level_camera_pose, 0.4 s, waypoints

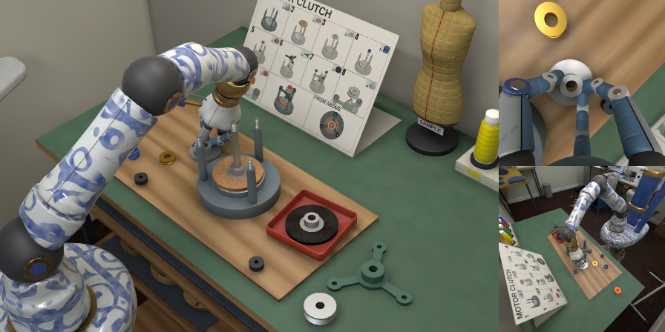R -151 1043 1286, -35 92 19, 49 0 87, 19, tips 0 -36 146, 5 5 145, -8 6 144. Base. Camera 1872, -4 66 75, 100 5 0
R462761572465592519549500587019t500500500i500500500m500500500 B500500500

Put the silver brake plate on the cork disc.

R462753572466592519549500587004t500508498i492493495m507494496
